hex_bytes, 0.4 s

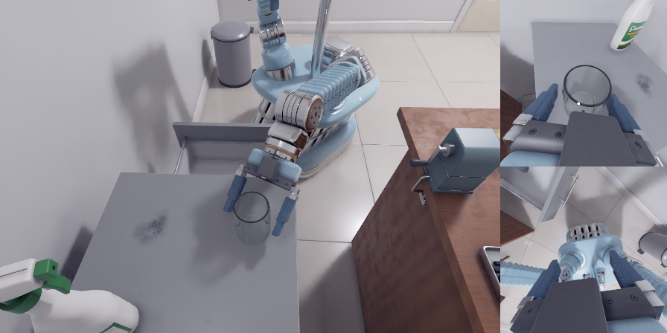R 23 371 923, 0 100 0, -65 0 76, 94. L -14 484 249, -42 53 -74, -87 0 49, 94. Camera 877, -3 79 61, 100 4 0

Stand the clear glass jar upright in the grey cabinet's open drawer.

8008008008008008000007ED7FA82C800800800000
